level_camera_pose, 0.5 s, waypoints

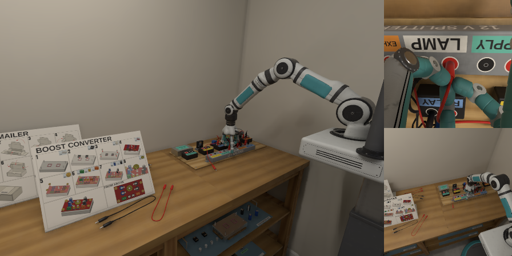R 275 502 1329, 5 100 6, -95 3 31, 4, tips 0 -10 132, 96 -31 142, 7 9 133, -5 6 132, -96 -31 142. Base. Camera 570, 1 28 96, 100 -4 0
R569625582505600506405503531004t500500500i500500500m500500500r500500500l500500500 B500500500

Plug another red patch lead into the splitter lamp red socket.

R569624582506600506405504531013t500493501i517494487m502503500r496507501l483494487
